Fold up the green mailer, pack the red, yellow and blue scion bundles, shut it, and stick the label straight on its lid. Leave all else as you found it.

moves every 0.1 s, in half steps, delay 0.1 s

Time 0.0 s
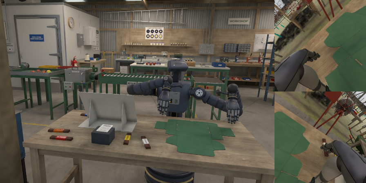C513 R556609583500600500469500405096t515488623i521606624m504606625r487607622l472604602e495587643 L665620574500600500531500595096t515512623i521394624m504394625r487393622l472396602e711628639

hold
R500498500 L500498500
R500492500e500492500 L500492500e500492500
R500484500e500484500 L500484500e500484500
R499476502e500476500 L500474500e500476500
R499470502e500470500 L499468502e500470500
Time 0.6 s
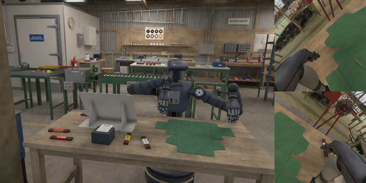C513 R556607582500600500469500405096t515488623i521606624m504606625r487607622l472604602e495584643 L665618574500600500531500595096t515512623i521394624m504394625r487393622l472396602e711625639

R500462500e500462500 L499462502e500462500
R500454500e500456500 L500456500e500456500
R500448500e502452501 L500448500e501450498
R500450500e502454501 L500448500e501450498
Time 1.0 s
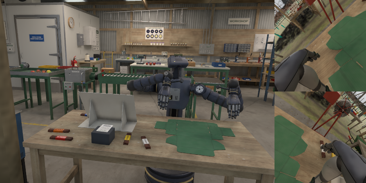C513 R556598582500600500469500405096t515488623i521606624m504606625r487607622l472604602e496574643 L665609574500600500531500595096t515512623i521394624m504394625r487393622l472396602e711615639

R500456500e500458500 L500456500e500456500
R500458500e500458500 L500458500e500458500
R499458502e500458500 L499458502e500458500
R499456502e500458500 L499458502e500458500
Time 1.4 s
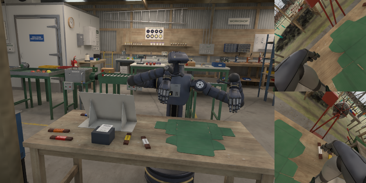C513 R556588582500600500469500405096t515488623i521606624m504606625r487607622l472604602e496565643 L665599574500600500531500595096t515512623i521394624m504394625r487393622l472396602e711605639

R500456500e500458500 L500458500e500458500
R500460500e500458500 L500460500e500460500
R500462500e500460500 L500462500e500462500
R500462500e500462500 L500462500e500462500
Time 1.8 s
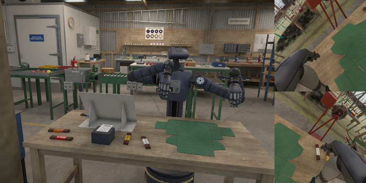C513 R556579582500600500469500405096t515488623i521606624m504606625r487607622l472604602e496556643 L665590574500600500531500595096t515512623i521394624m504394625r487393622l472396602e711596639

R500462500e500462500 L500462500e500462500
R499462502e500462500 L500460500e500462500
R499462502e500462500 L499462502e500462500
R500462500e500462500 L499462502e500462500
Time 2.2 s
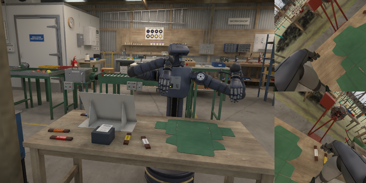C513 R556570583500600500469500405096t515488623i521606624m504606625r487607622l472604602e496548643 L665581574500600500531500595096t515512623i521394624m504394625r487393622l472396602e711588639

R500462500e500462500 L500462500e500462500
R500462500e500462500 L500460500e500462500
R500462500e500462500 L500462500e500462500
R500462500e500462500 L500462500e500462500
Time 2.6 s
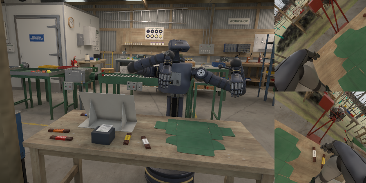C513 R556562582500600500469500405096t515488623i521606624m504606625r487607622l472604602e496539643 L665573574500600500531500595096t515512623i521394624m504394625r487393622l472396602e711580639

R499462502e500462500 L500462500e500462500
R499462502e500464500 L500462500e500464500
R500464500e500464500 L499464502e500464500
R500466500e500464500 L499464502e500466500
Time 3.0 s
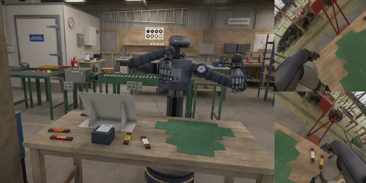C513 R556554583500600500469500405096t515488623i521606624m504606625r487607622l472604602e496531643 L665565574500600500531500595096t515512623i521394624m504394625r487393622l472396602e712572639

R502466501e500464500 L500466500e499466502
R500460500e500462500 L500460500e500462500
R500462500e500462500 L500462500e500462500
R499462502e500462500 L500462500e500462500
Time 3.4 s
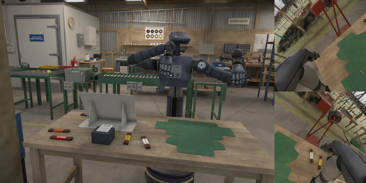C513 R556546582500600500469500405096t515488623i521606624m504606625r487607622l472604602e496523643 L665556574500600500531500595096t515512623i521394624m504394625r487393622l472396602e711563639

R499462502e500462500 L500462500e500462500
R500462500e500462500 L500462500e500462500
R500462500e500462500 L499462502e500464500
R500462500e500464500 L499462502e500464500
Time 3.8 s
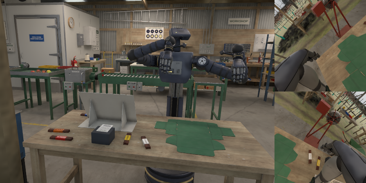C513 R556537583500600500469500405096t515488623i521606624m504606625r487607622l472604602e496515643 L665548574500600500531500595096t515512623i521394624m504394625r487393622l472396602e711555639

R500464500e500464500 L500464500e499466502
R500470500e498466499 L500470500e497468503
R499476502e497472500 L500476500e497476503
R499484502e497482500 L500484500e499484502
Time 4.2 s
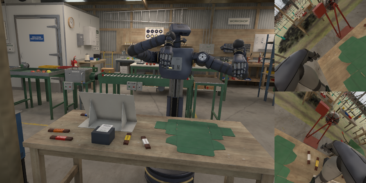C513 R556530582500600500469500405096t515488623i521606624m504606625r487607622l472604602e495507643 L665541574500600500531500595096t515512623i521394624m504394625r487393622l472396602e711549639

hold
hold
hold
hold
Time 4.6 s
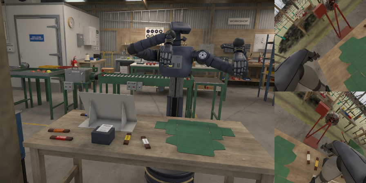C513 R556529583500600500469500405096t515488623i521606624m504606625r487607622l472604602e495507643 L665540574500600500531500595096t515512623i521394624m504394625r487393622l472396602e711548639

hold
L499498502
R504502501501500496500
R513510503503500487500
R522518508507500477500e489514504
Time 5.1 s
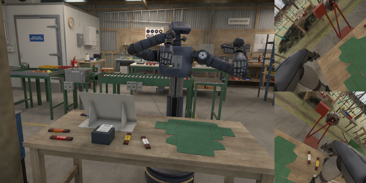C513 R557529583502600500469501405096t515488623i521606624m504606625r487607622l472604602e495507643 L665540574500600500531500595096t515512623i521394624m504394625r487393622l472396602e711548639

R531524513508502465500e485520506
R541528519513504453500e478538508
R551528527518506442500e477544509
R558522533524510431500e473550514
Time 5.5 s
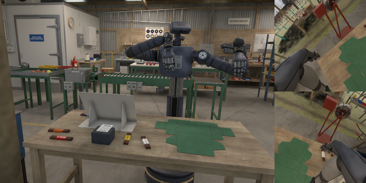C513 R566535586531595508470518406096t515488623i521606624m504606625r487607622l472604602e492512644 L665540574500600500531500595096t515512623i521394624m504394625r487393622l472396602e711548639

R563510540532514422500e473560516
R561496546541518414500e467566524
R554478548550524406500e467572530
R542458546561528403500e468576535
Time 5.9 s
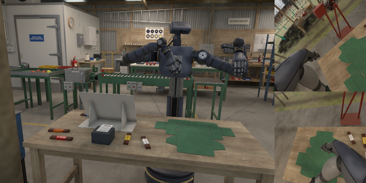C513 R581535595580556520482556419096t515488623i521606624m504606625r487607622l472604602e486525647 L665540574500600500531500595096t515512623i521394624m504394625r487393622l472396602e711548639

R523440538572532399500e465574544
R498430527582534397500e466576553
R473426514592532394500e467576561
R444428498600530394500e470572566
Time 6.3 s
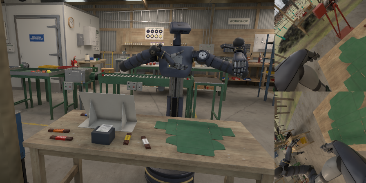C513 R584516602594465500533589469096t515488623i521606624m504606625r487607622l472604602e477544660 L665540574500600500531500595096t515512623i521394624m504394625r487393622l472396602e711548639

R419440481607528394500e471568572
R400462470612524395500e475564576
R385490463612520395500e477556580
R376518461610518397500e480548583
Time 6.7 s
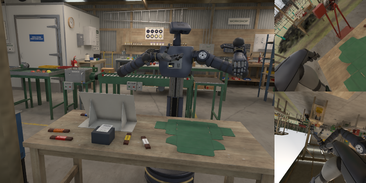C513 R565506595550432446584552513096t515488623i521606624m504606625r487607622l472604602e473554672 L665540574500600500531500595096t515512623i521394624m504394625r487393622l472396602e711548639

R376544464608516397500
R383568472604516399500
R394588483598516405500
R406602497592518410500
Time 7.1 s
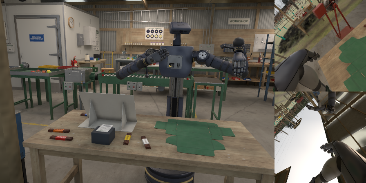C513 R534522587499486401591458505096t515488623i521606624m504606625r487607622l472604602e468563694 L665540574500600500531500595096t515512623i521394624m504394625r487393622l472396602e711548639

R421608510585520415500
R435608521577520421500e493506564
R449604530569520430500e492498556
R462596536562522439500e493496549
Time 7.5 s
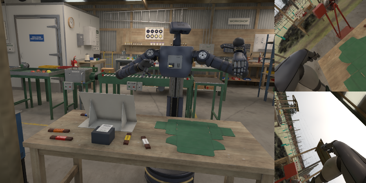C513 R519547591495546411550424458096t515488623i521606624m504606625r487607622l472604602e466565708 L665540574500600500531500595096t515512623i521394624m504394625r487393622l472396602e711548639

R473584538554520449500
R479570537545518459500
R486556532537516468500
R491540526528512476500
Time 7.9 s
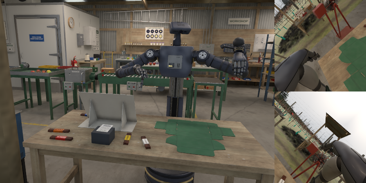C513 R515564600504574432518433428096t515488623i521606624m504606625r487607622l472604602e465563716 L665540574500600500531500595096t515512623i521394624m504394625r487393622l472396602e711548639

R495528519519508484500
R497514510509504492500
hold
hold
